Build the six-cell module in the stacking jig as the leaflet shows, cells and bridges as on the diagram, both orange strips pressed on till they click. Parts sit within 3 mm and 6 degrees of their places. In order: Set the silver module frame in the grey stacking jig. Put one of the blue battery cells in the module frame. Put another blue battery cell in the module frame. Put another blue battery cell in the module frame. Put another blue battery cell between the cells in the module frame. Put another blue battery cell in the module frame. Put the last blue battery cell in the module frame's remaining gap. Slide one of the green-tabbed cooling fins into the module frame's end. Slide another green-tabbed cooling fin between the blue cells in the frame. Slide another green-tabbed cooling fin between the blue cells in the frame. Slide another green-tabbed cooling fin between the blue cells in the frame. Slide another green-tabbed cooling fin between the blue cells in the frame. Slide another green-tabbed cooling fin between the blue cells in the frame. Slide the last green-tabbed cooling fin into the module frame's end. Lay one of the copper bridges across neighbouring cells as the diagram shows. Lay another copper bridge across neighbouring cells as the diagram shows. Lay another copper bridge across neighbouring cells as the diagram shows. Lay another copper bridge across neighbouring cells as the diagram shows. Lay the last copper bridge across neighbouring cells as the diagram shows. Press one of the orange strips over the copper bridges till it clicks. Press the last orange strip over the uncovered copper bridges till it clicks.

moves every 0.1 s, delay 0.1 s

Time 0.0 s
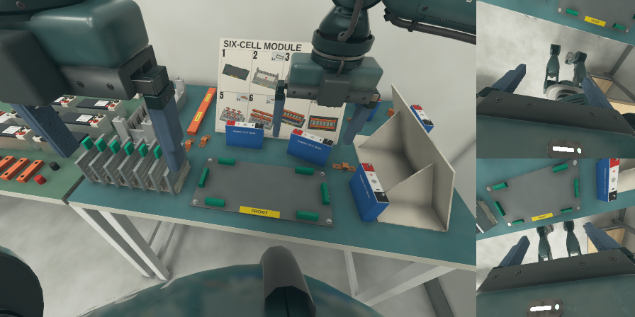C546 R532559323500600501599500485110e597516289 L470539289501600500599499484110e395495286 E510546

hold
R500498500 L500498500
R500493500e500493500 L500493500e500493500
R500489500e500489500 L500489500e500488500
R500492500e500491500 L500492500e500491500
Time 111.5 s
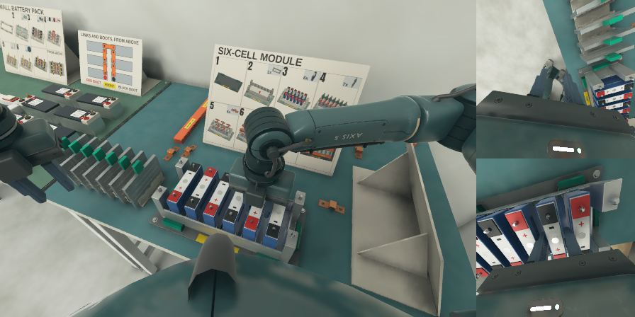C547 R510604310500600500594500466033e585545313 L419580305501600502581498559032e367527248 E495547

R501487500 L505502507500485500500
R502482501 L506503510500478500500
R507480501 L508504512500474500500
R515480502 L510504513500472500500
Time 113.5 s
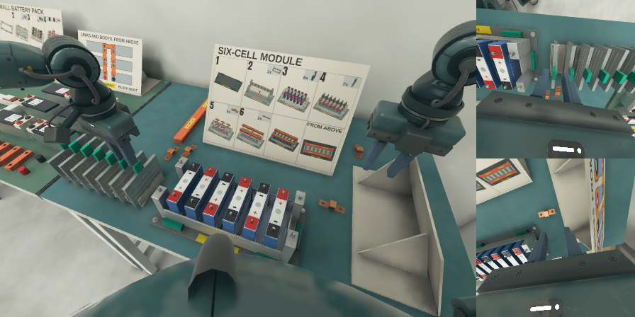C547 R568580318500600501591501459033e627536273 L439588332501600501409501542027e385519280 E495547

L503501504501491500500e504497503
L501501502500497500500
hold
hold
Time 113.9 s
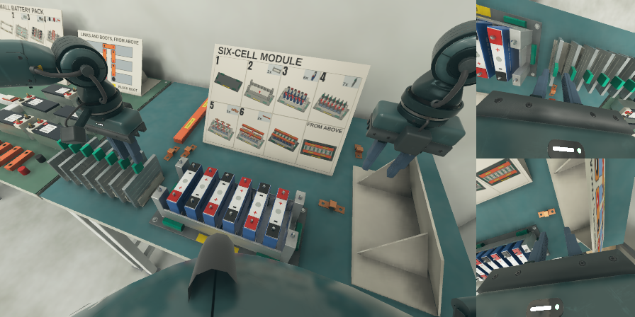C547 R568579318500600501591500459033e627536273 L440588333501600501406500534027e386518281 E495547

hold
hold
hold
R499500501
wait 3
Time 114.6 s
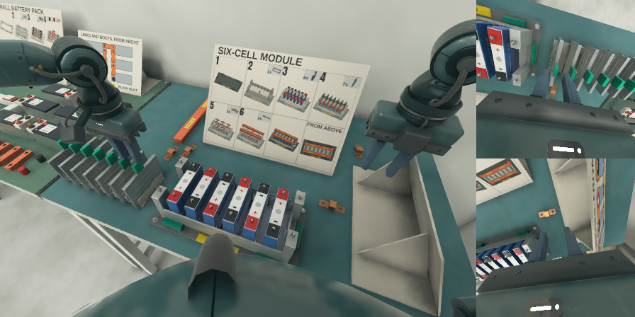C547 R568579318500600501591500459033e627536273 L440588333501600501406500535027e386518281 E495547

L500502500
L500505501
L500510501500499499500
L500514501
L500515501
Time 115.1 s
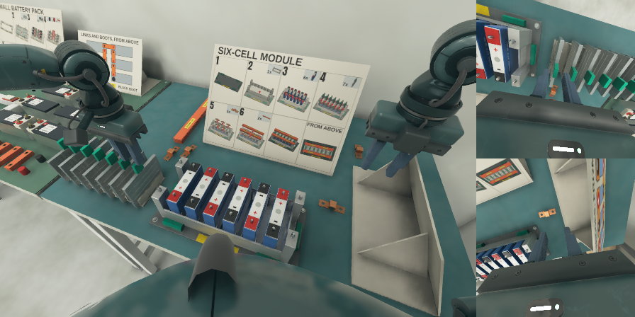C547 R568579318500600501591500459033e627536273 L440591333502600501406501534027e386520282 E495547

L501515501
L500512500
L500508500
L500504500
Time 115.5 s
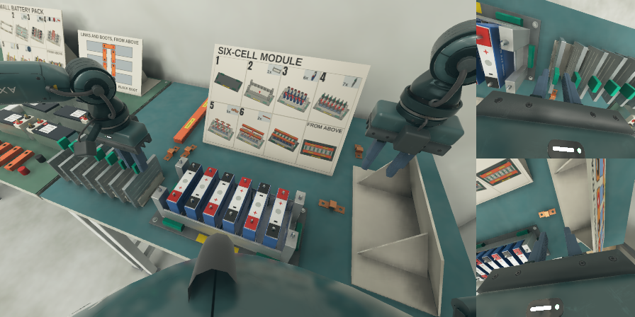C547 R568579318500600501591500459033e627536273 L440597334502600501406501534027e387522283 E495547

hold
hold
L500500500500500500473
hold
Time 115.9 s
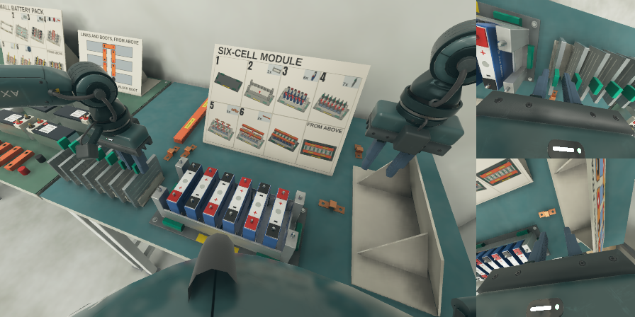C547 R568579318500600501591500459033e627536273 L440598334502600501406501534025e387522283 E495547

hold
hold
hold
hold
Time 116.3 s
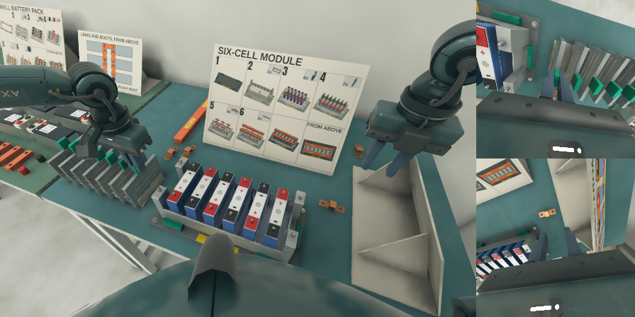C547 R568579318500600501591500459033e627536273 L440598334502600501406501534009e387522283 E495547

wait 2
R501494500 L500497500
R504486499 L500492500
R510478496 L500485500
R517474492 L501480500
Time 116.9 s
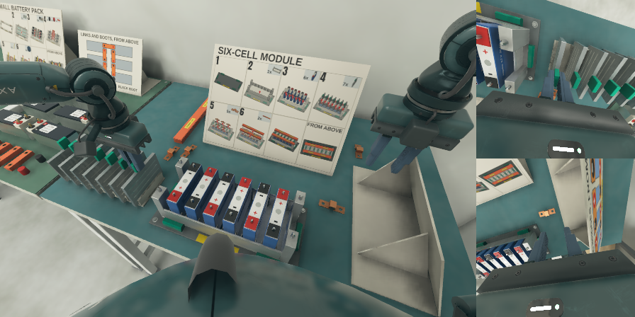C547 R570574317500600501591501459033e628535272 L440595334502600501406501534009e387521282 E495547

R528478489500500499500 L503475498
R537486485 L508471497
R541493483 L517468494
R540498484 L525466491e511480503
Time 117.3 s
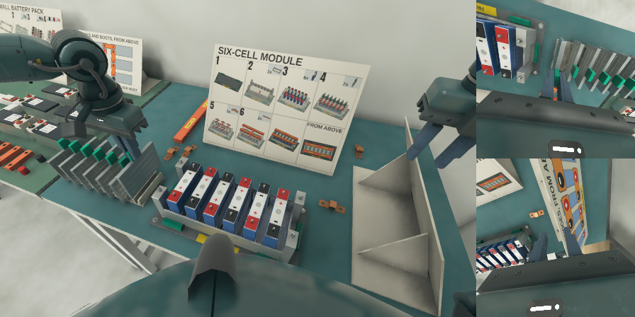C547 R585567311500600501591500459033e632535258 L444582332502600501406501534009e388516281 E495547

R530501489 L531465489
R518501493 L536465487
R508500497 L539470486
L542477485
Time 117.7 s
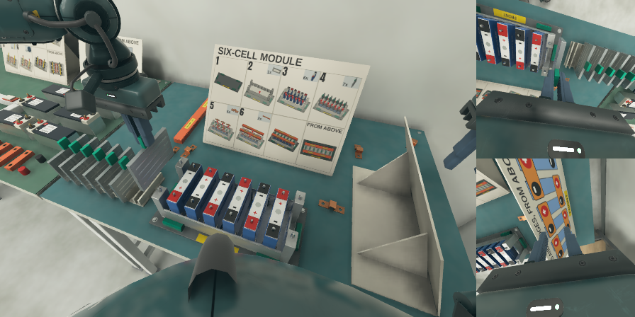C547 R594567308501600501591500459033e634537249 L459568326501600501406501534009e395507285 E495547

L545486483
L547493483500501500500e532485514
L549498483e536486514
L550500482
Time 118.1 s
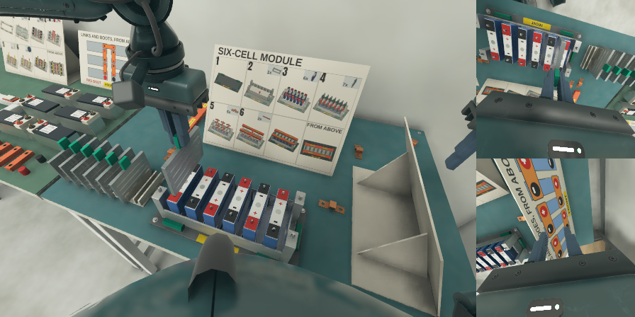C547 R594567308501600501591499459033e634536249 L480564319501600501406501535009e410501291 E495547

L550500481
L549500482
L550502482
L549504482
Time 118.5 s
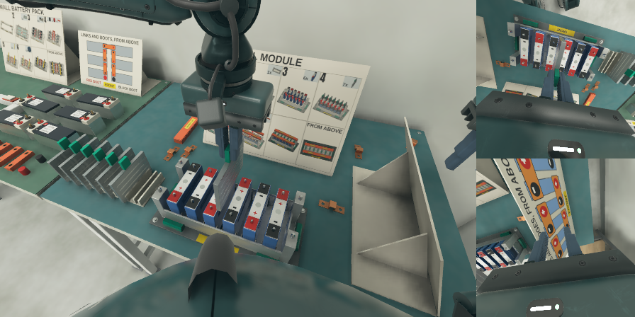C547 R594567308501600500591499459033e634536249 L502565310501600500406500534009e429498296 E495547

L548507483
L546509484
L538508486
L528506490
